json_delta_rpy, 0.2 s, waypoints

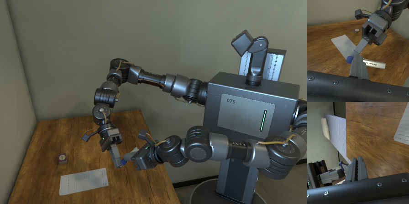R 575 -339 111, 41 69 -60, -15 -60 -79, 3. L 565 -302 152, 1 -88 -47, -100 -1 0, 0. Camera 1093 123 698, -77 -46 -44, -52 86 0

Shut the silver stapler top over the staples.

{"right": {"position": {"x": 0.4, "y": -2.6, "z": 0.7}, "grip": 0.00}, "left": {"position": {"x": 0.3, "y": 20.7, "z": 22.8}, "rotation": {"roll": 0.5, "pitch": 0.3, "yaw": 0.5}}}
